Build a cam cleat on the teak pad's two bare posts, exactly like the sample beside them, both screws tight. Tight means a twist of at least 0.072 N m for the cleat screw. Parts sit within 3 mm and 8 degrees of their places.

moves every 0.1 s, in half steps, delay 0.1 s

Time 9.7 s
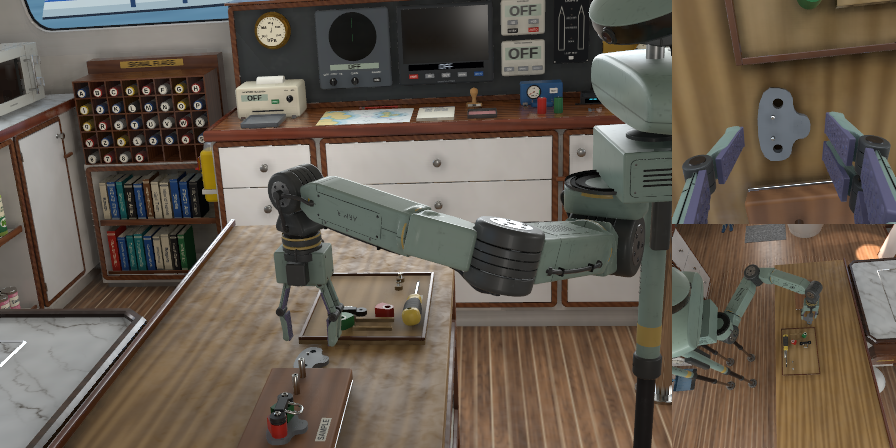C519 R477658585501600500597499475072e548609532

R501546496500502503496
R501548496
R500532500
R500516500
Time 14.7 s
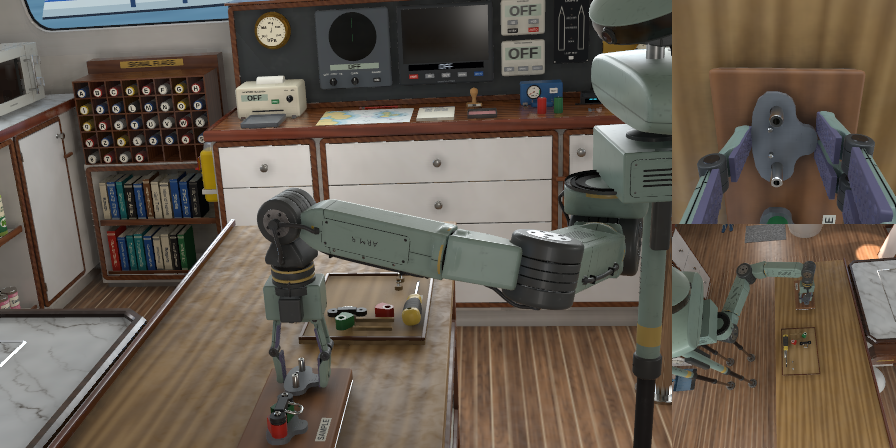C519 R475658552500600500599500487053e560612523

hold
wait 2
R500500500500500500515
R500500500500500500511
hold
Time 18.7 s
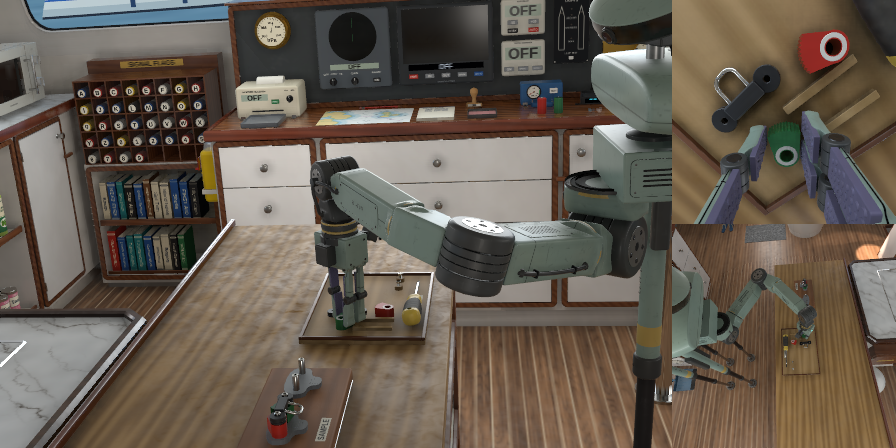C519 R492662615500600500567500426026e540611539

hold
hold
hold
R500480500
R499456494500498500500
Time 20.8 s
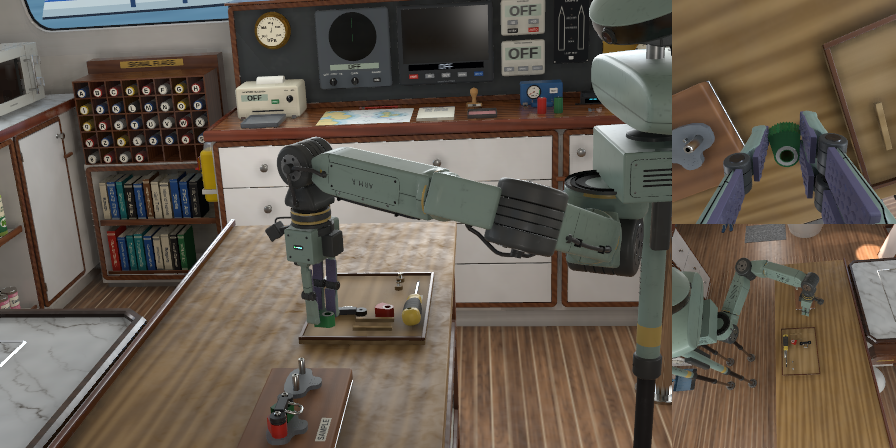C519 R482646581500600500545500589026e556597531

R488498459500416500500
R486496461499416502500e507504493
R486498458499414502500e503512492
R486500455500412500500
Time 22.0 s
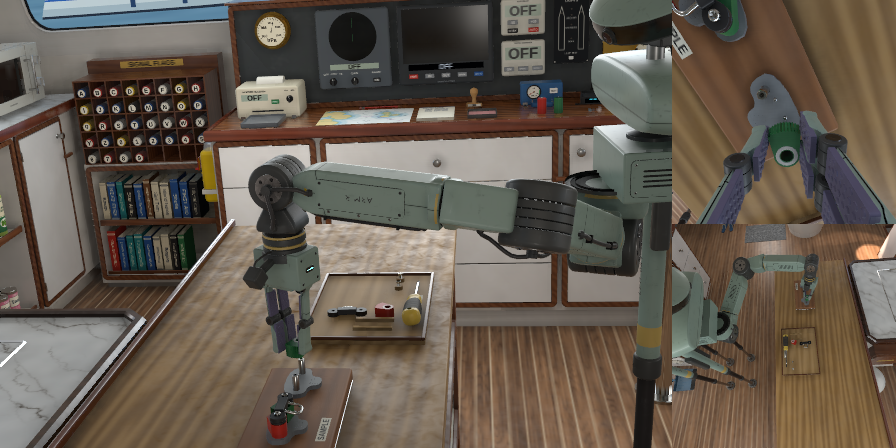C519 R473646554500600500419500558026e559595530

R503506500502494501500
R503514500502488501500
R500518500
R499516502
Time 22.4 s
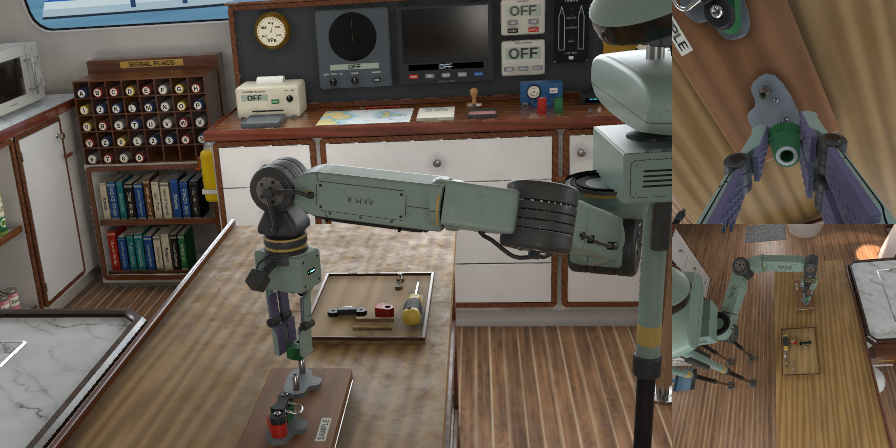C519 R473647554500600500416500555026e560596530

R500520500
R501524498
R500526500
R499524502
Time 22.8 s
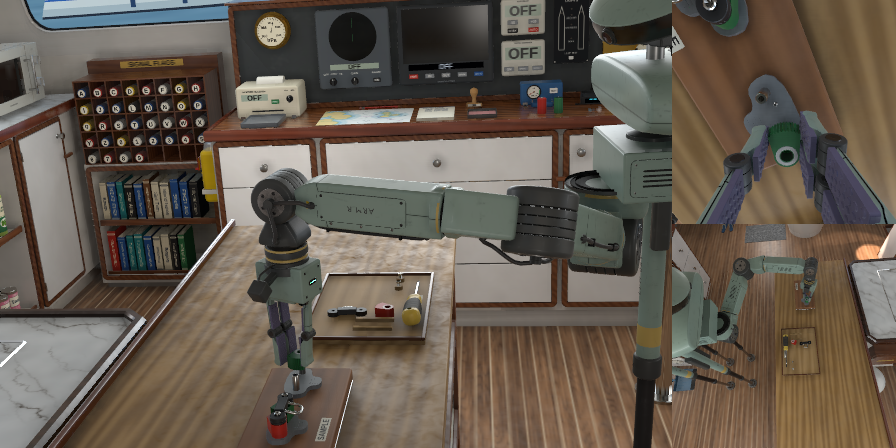C519 R473652554500600500416500554026e560597529

R500514500
hold
R500500500
hold
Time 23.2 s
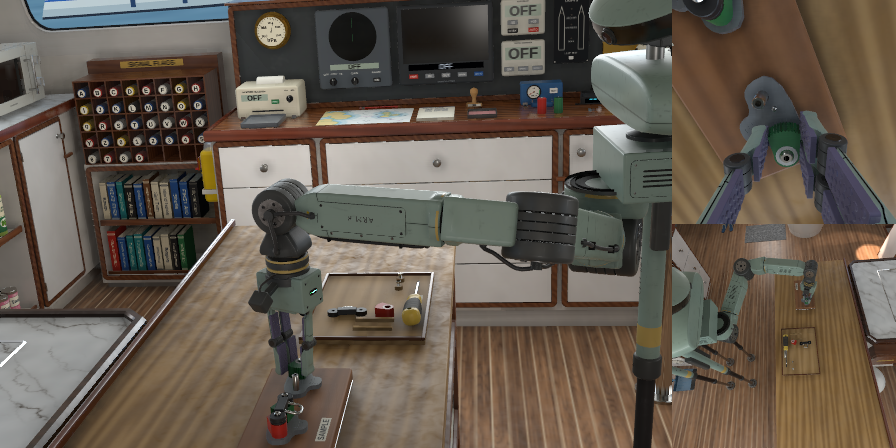C519 R473655554500600500416500554026e560599528

hold
hold
R500500500501500498515
R500500500501500498511
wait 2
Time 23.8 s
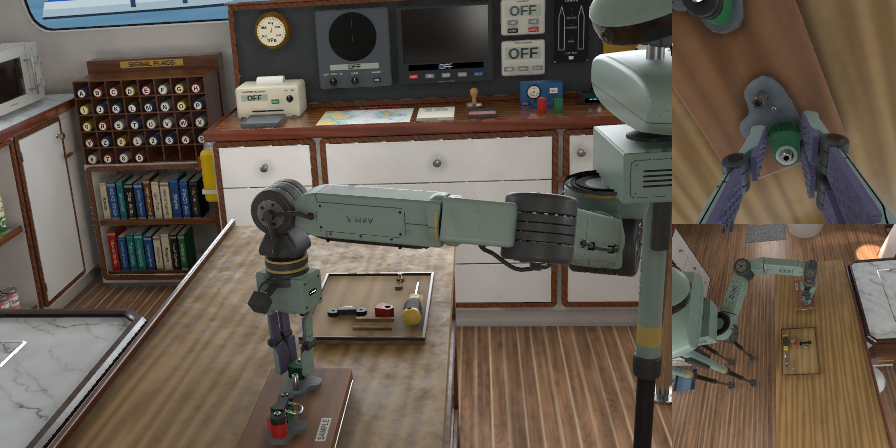C519 R473655554500600501416500554031e559599528

hold
hold
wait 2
R502482501
R504466508500502500500
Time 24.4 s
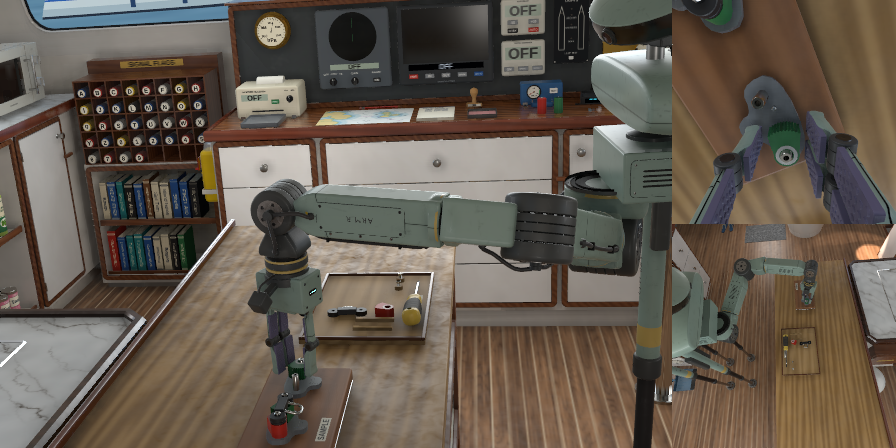C519 R473655554500600501416500554037e559599528

R517454532499522502500
R529458553500544500500
R533474561500568500500
R529492555500582500500
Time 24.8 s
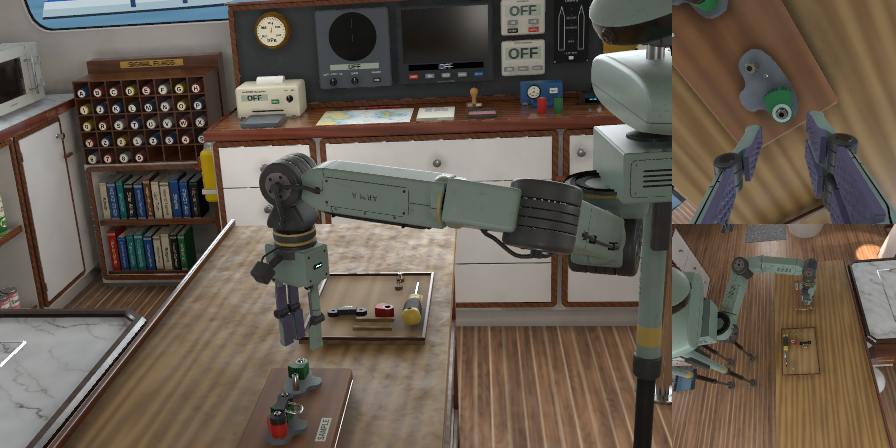C519 R477646562500600500429500571037e561595529

R526502546500588500500
R522504538501588498500
R520504537501590498500
R517504537501590498500
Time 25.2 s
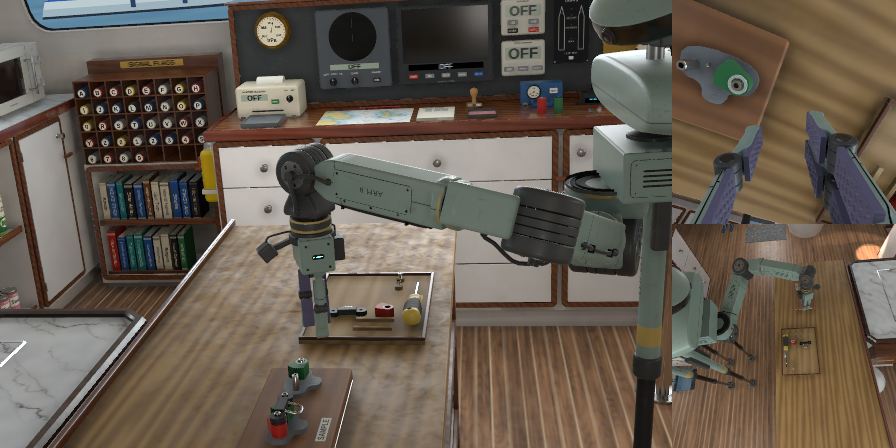C519 R482646572500600500486500599037e561598528

R519504536500590500500
R519502536500590500500
R519502536501590498500
R520502537501590498500
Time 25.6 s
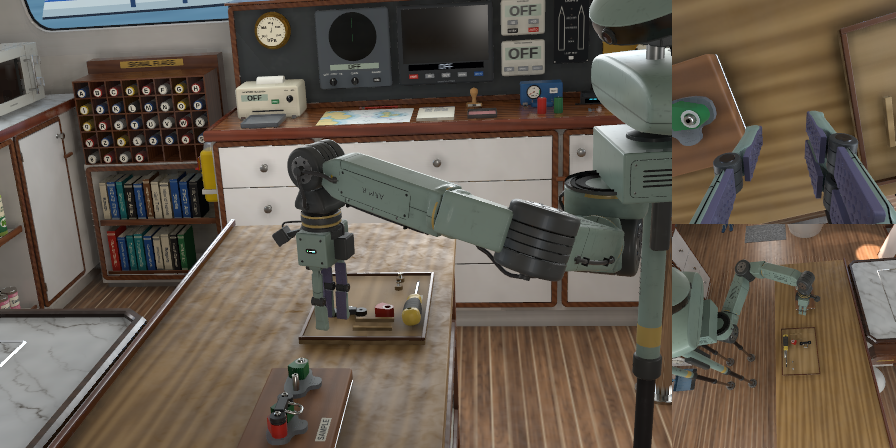C519 R486647579500600500549500587037e559602527

R520504537500590500500
R520504534500588500500e493502503
R519502536501590498500e494496505
R519502536501590498500e489506505
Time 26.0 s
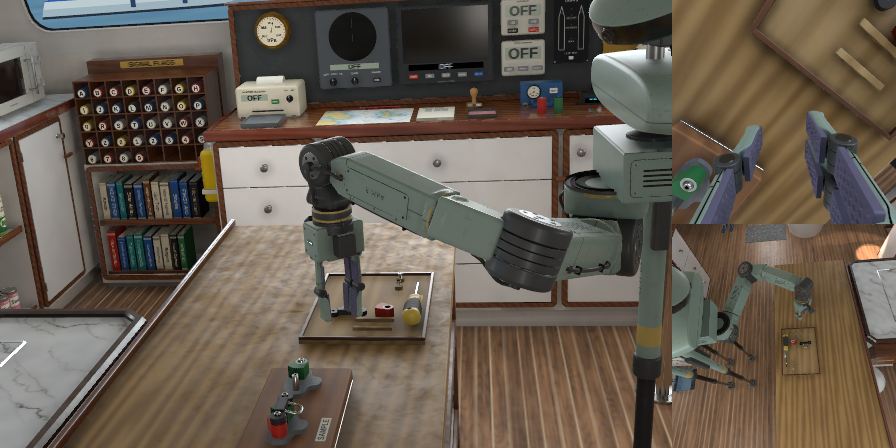C519 R490647587500600500592500540037e556606527

R519502536500592500500e493496507
R517502534502590501500e495492506
R520502537500590500500
R520504537501590498500e484514506
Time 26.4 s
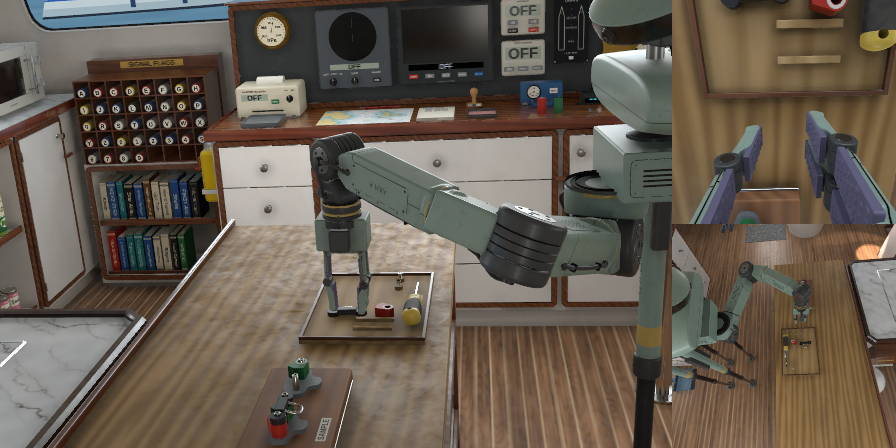C519 R494648594499600500597501475037e554605529

R519504536501590498500e489496509
R519502536500590500500e489496509
R519502536500588500500e484508508
R519502536500588500500e487498511
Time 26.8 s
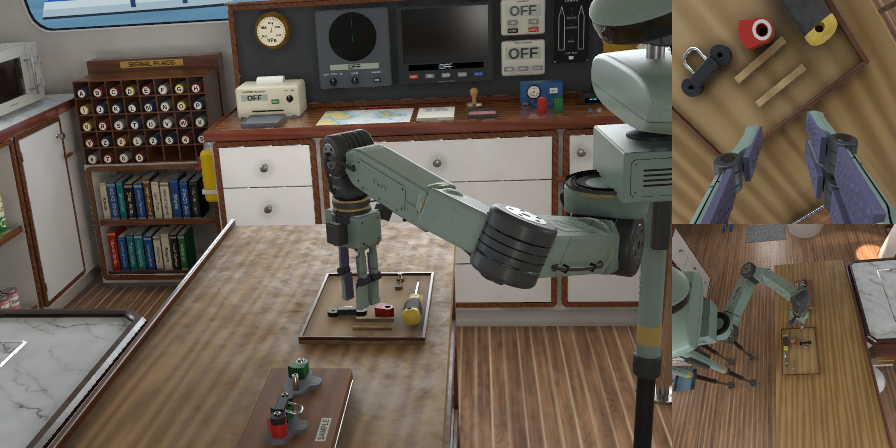C519 R498648602500600500561500421037e551605531

R520502537500590500500e486496512
R522502541500592500500e478510514
R526506549501590498500e469520519
R531510557501586498500e475494524
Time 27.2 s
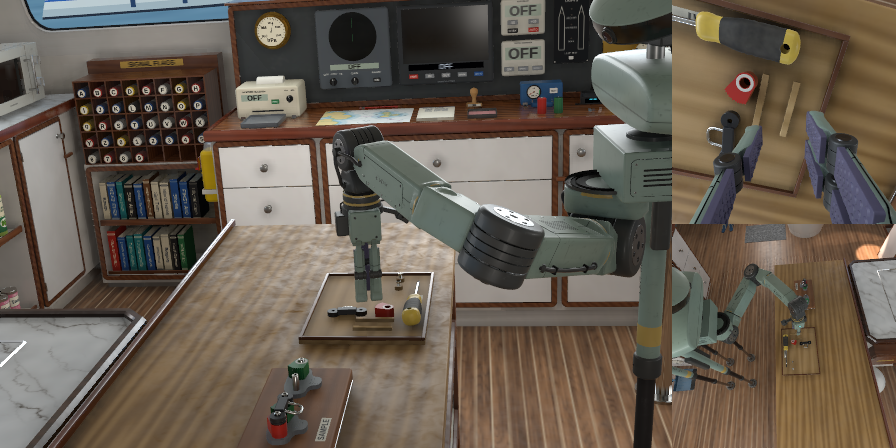C519 R503649610499600500501500400037e548606533

R532516558500566500500e478484526
R527520552500540500500e478494524
R517518532500520500500
R505506511
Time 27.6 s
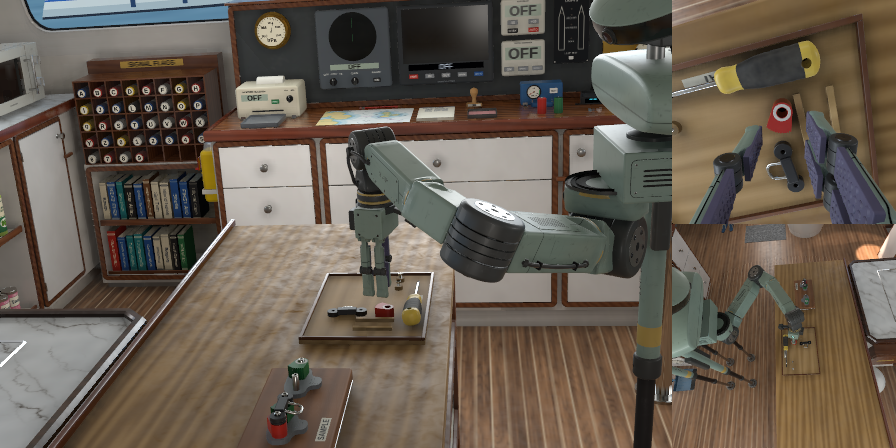C519 R508653622500600500459500409037e542606539

hold
hold
R501526498501500498504
R502548497501502498500
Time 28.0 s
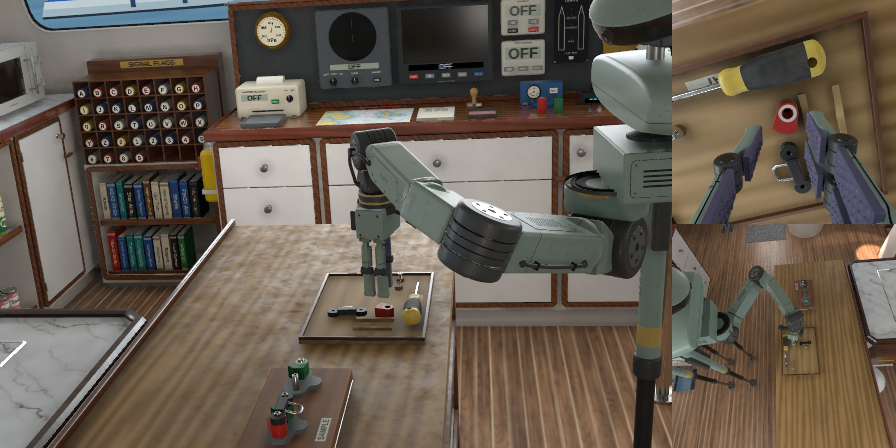C519 R509653622500600500459500409037e541606539

R502550497
R500534500
R500518500
hold
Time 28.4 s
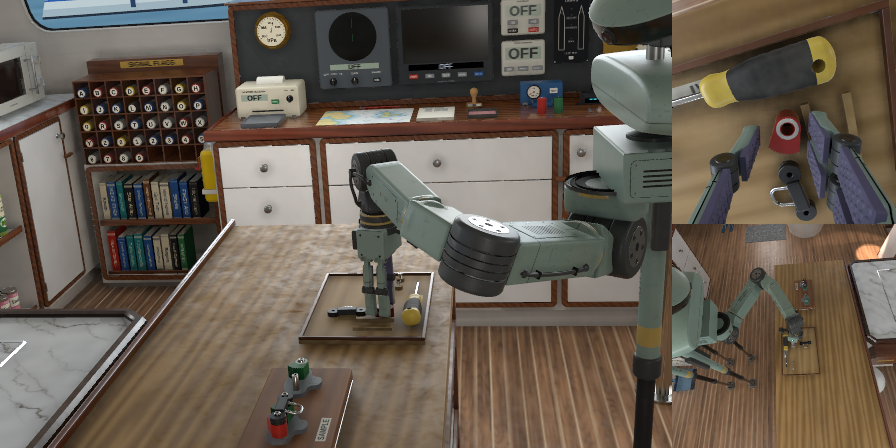C519 R509662622500600501458501409041e541611538

hold
hold
R500500500500500500460
hold
hold
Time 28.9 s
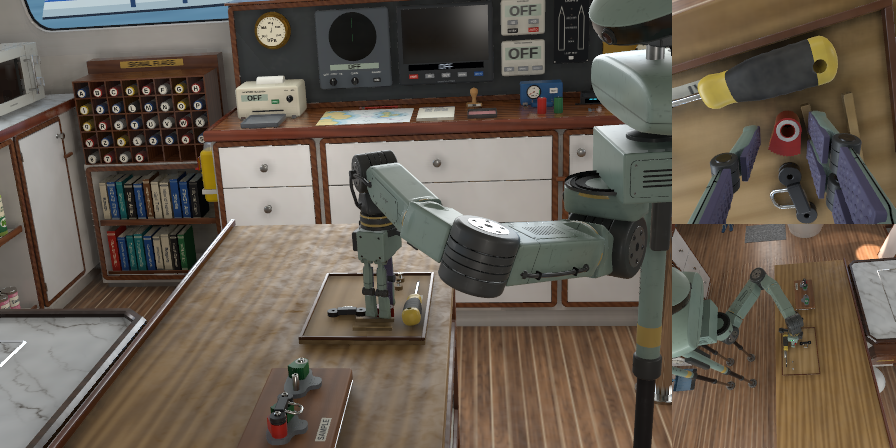C519 R509662622500600501458501409038e541611538

hold
hold
hold
hold
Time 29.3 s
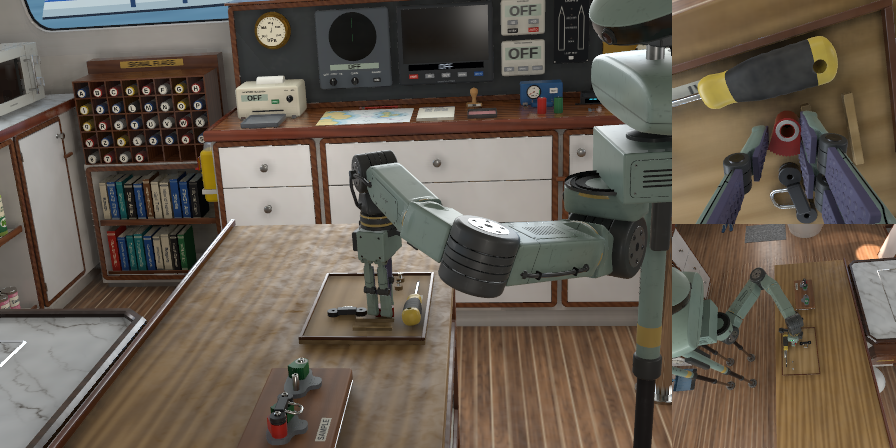C519 R509662622500600501458501409026e541611538

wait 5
R500478500
R496454495500496500500
R486436475500482500500
R475434452500462500500
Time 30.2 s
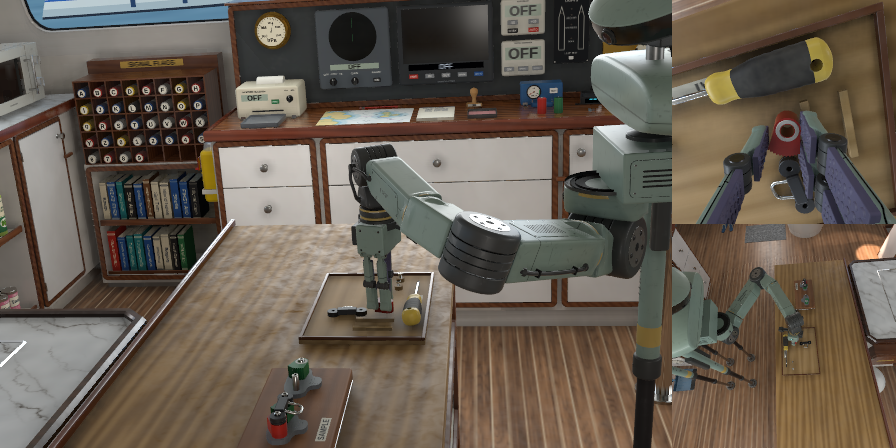C519 R509658622500600501459501409026e541609538

R469454443500438500500
R471480447498420499500
R474496454498410499500e535466486
R479498460500410500500e534464490
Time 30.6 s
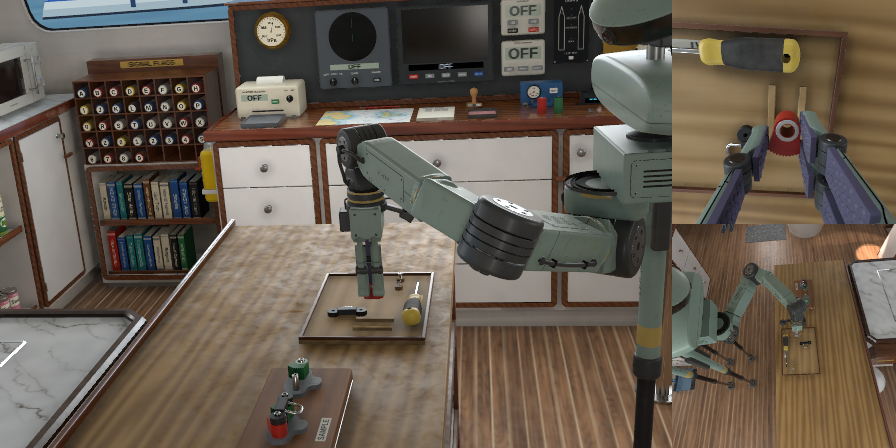C519 R503648611501600501498501400026e548603534

R483498466499412502500e530468492
R483498468500410500500e513498492
R484498471500412500500e510502493
R482500470500412500500e515494493
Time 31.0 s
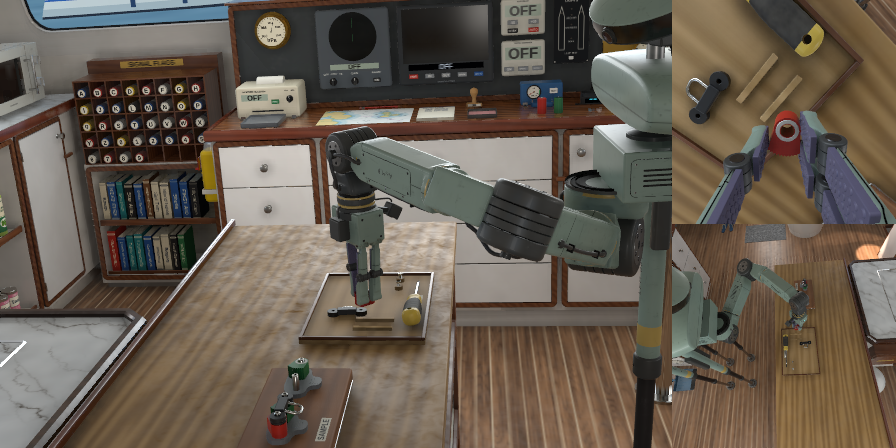C519 R500648604500600501560500420026e554598532

R485498469497412500500e507502493
R484498471498410499500e507502493
R482500470500410500500e510500493
R483500468500410500500e510502493
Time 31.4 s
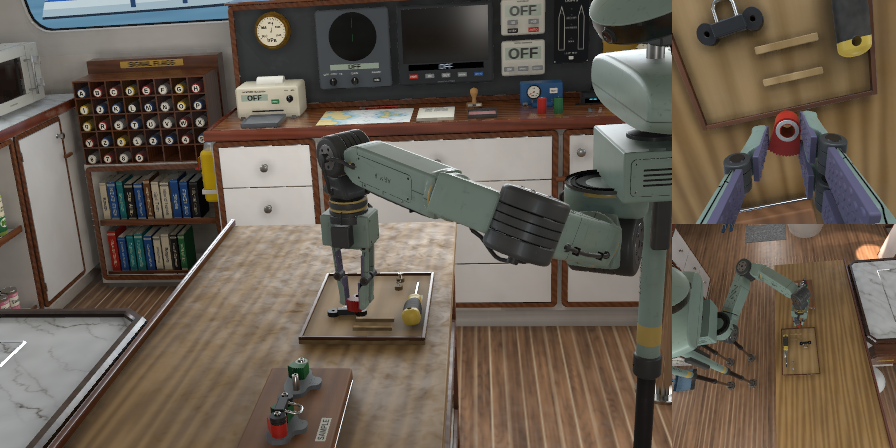C519 R496648597501600501596500471026e556598531

R485498469499410502500e511496495
R485500469498408499500e511490498
R484498471498412499500e504504495
R482498470500410500500e506504495
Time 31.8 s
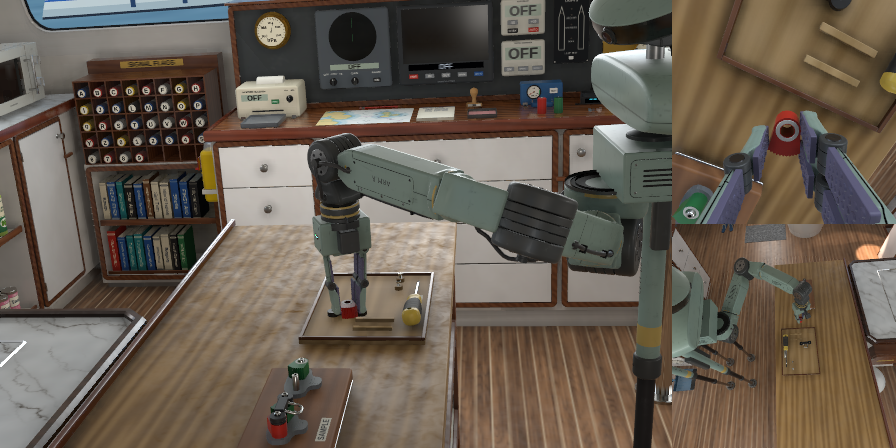C519 R493648591500600501593499536026e559597530

R482498470499410502500e511490498
R485498469497410500500e505500496
R485498469498410499500e504504495
R484500471500412500500
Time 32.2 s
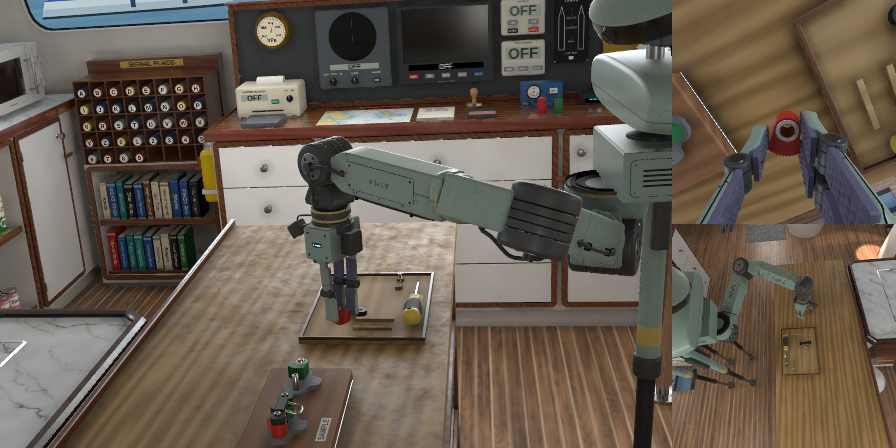C519 R489647584500600500552500585026e560597529

R484500471500410500500e504500498
R484498471500412500500e501508496
R485500469500412500500e504494501
R483500468497410500500e503498500
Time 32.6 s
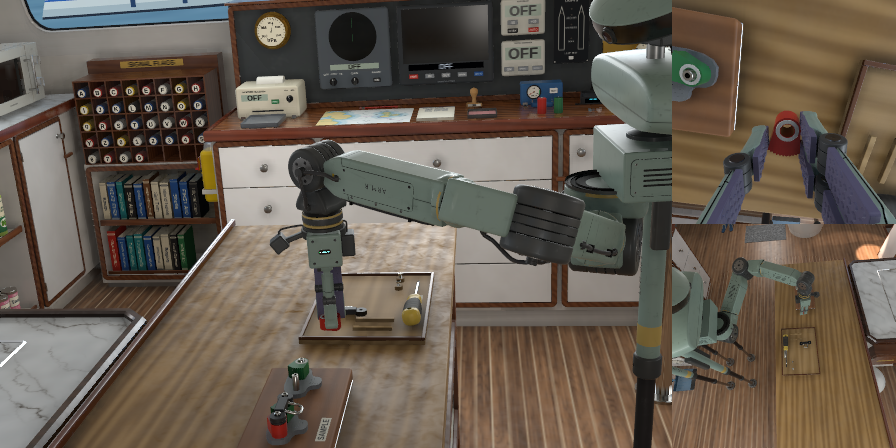C519 R486647578500600501490499600026e560598528

R485500469497410500500e500508497
R484500471500412500500
R482500470500410500500
R482498470500410500500e498504499
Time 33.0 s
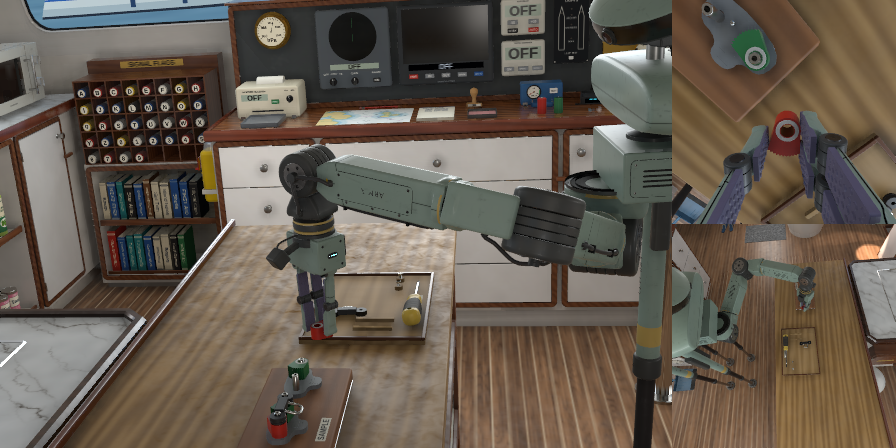C519 R483647572500600501432500573026e561597528

R482498467498412499500e495512496
R481502462498410499500e497500500
R477500454498410499500
R471500447499414502500
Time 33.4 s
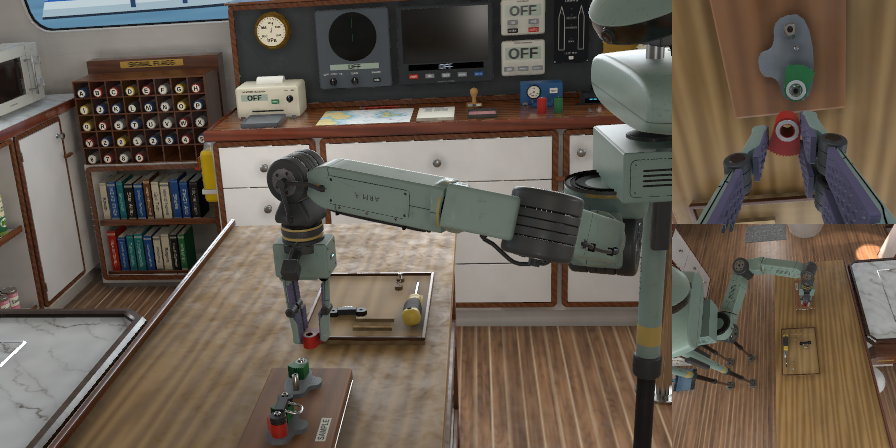C519 R479647564501600501401501517026e561597528

R469500443499436502500
R470500446499460502500
R480500466500480500500
R494500488
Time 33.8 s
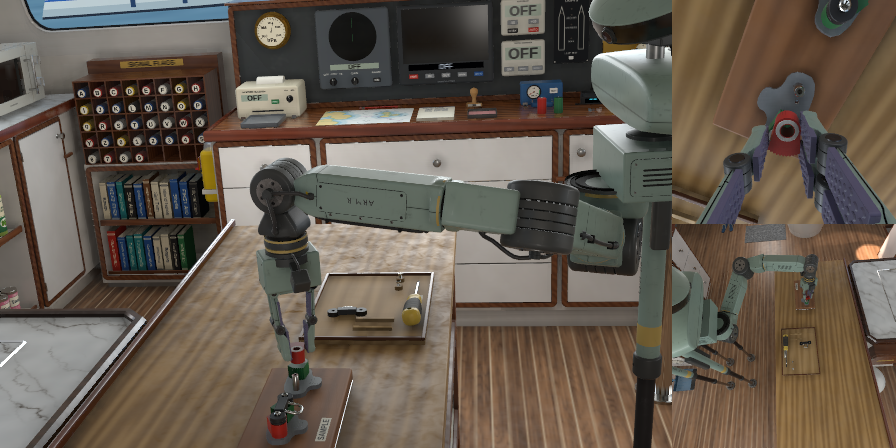C519 R473647553500600501405501469026e560596530

hold
hold
R501500488
R504502478497502500500
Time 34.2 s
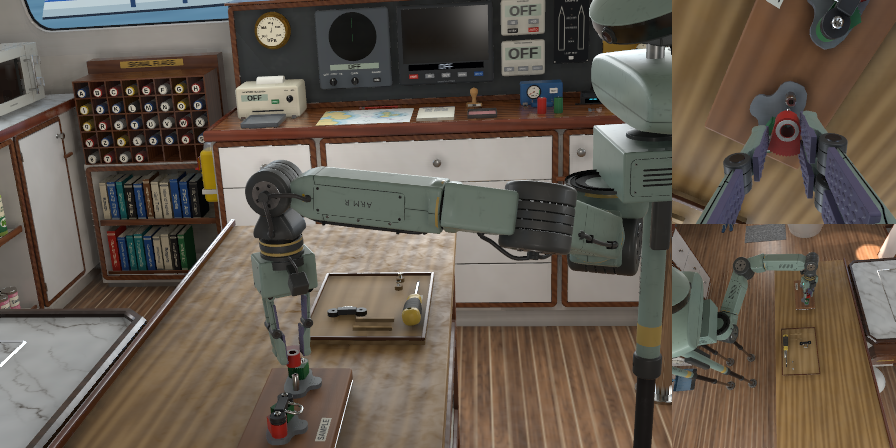C519 R472647551500600501406501466026e559596530

R504506478
R503508485
R502510494
R501514498
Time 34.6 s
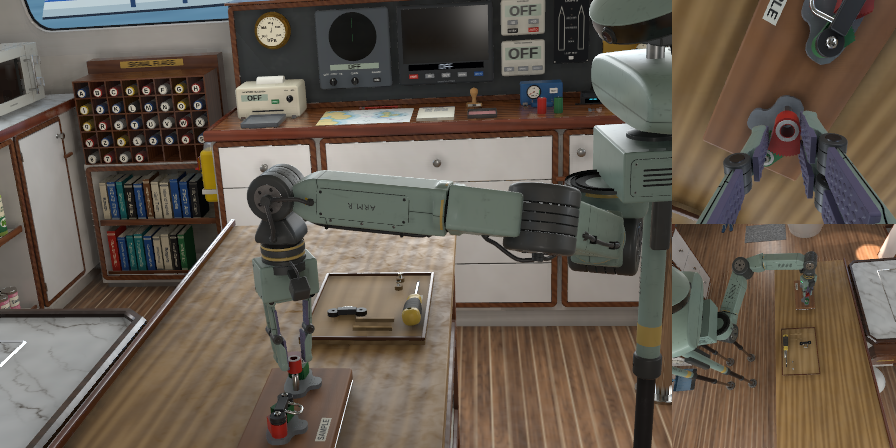C519 R473648547500600500406500467026e561596529

R500520500
R500524500
R500526500
R500522500
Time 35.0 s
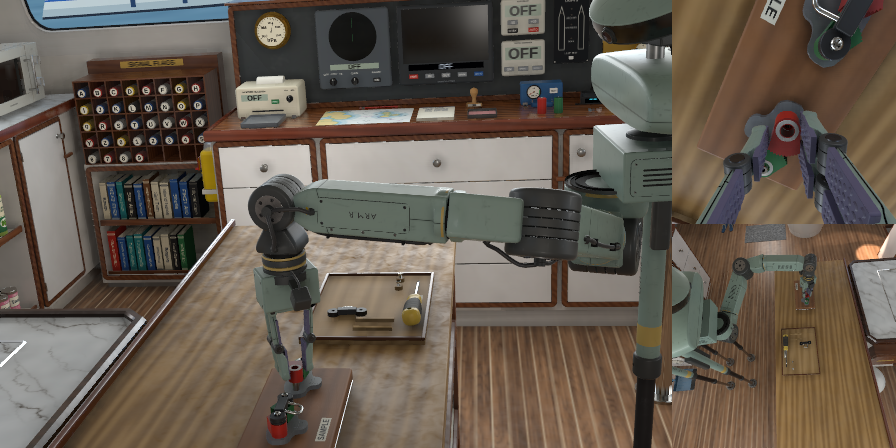C519 R473652547500600500406500467026e561598528

R500514500
hold
hold
hold
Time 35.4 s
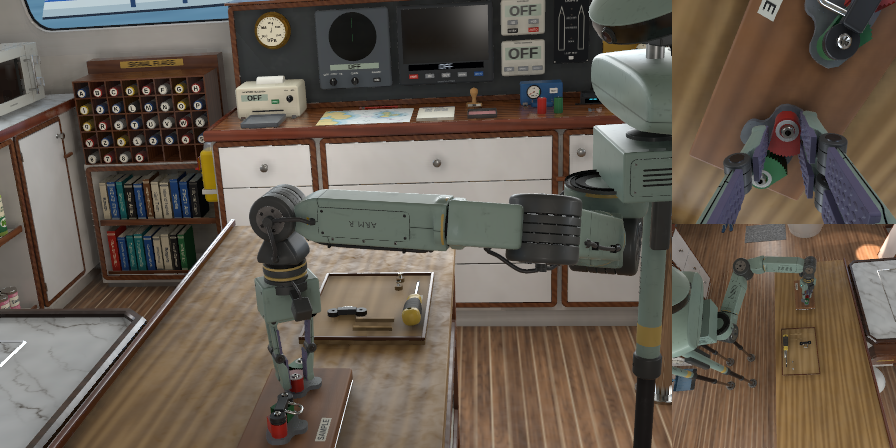C519 R473655547500600500406500467026e561599527

R500500500500500500515
R500500500500500500511
hold
hold
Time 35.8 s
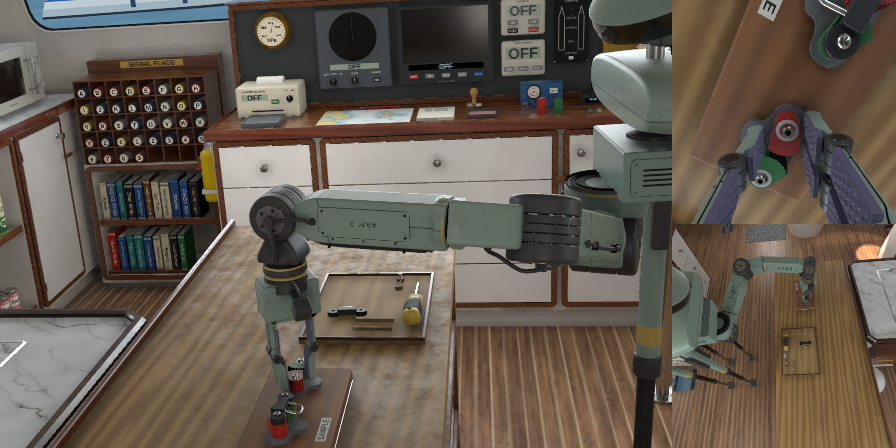C519 R473655547500600500406500467036e561599527

hold
hold
R500484503
R501468508
R507456535e501484508
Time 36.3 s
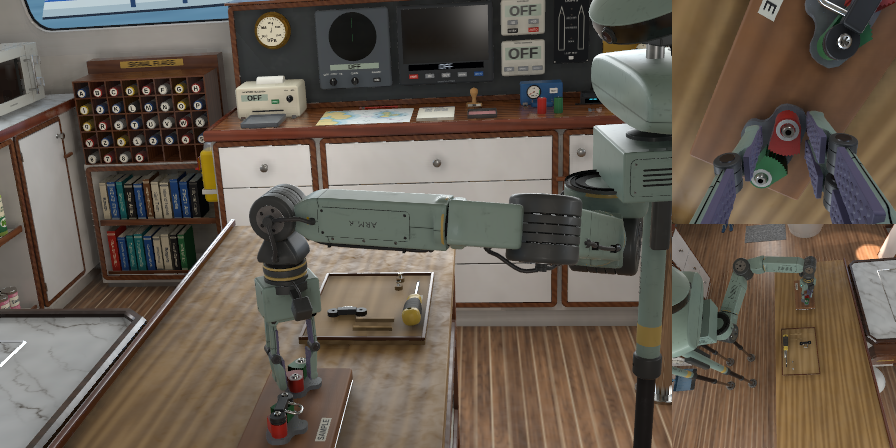C519 R473654547500600500406500467037e561599527

R516456566500504500500e495500504
R525476595500510500500e490506503
R528500612500516500500
R529512620500520500500
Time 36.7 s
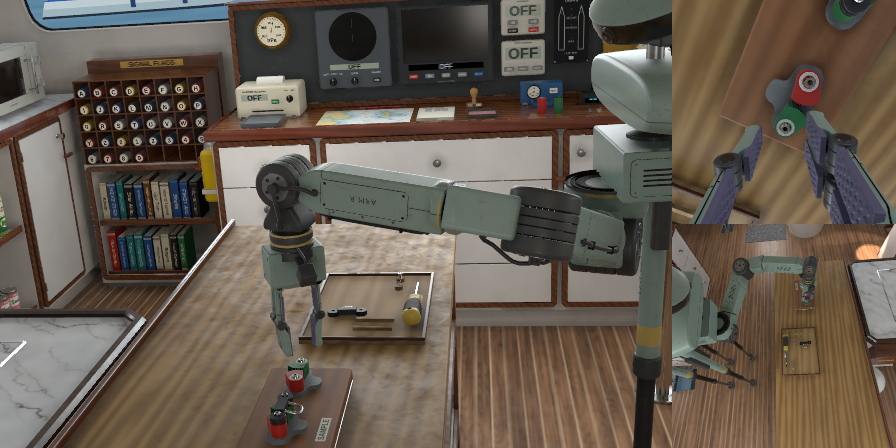C519 R476646560500600500405500470037e560597529

R531514624501524498500
R533512625501524498500
R532512627501524498500
R531512621501524498500e455500534
